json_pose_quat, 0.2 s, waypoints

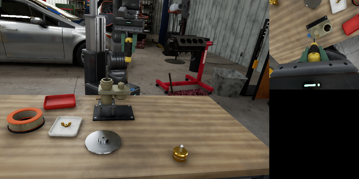R 358 -252 294, 0 0 -100, -89 -45 0, 32. Base. Camera 863 -846 439, -56 73 -39, 77 63 7
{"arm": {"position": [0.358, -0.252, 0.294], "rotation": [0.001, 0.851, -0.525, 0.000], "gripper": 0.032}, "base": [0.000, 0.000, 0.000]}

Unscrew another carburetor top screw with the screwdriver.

{"arm": {"position": [0.357, -0.251, 0.294], "rotation": [0.001, 0.696, -0.718, -0.001], "gripper": 0.022}}
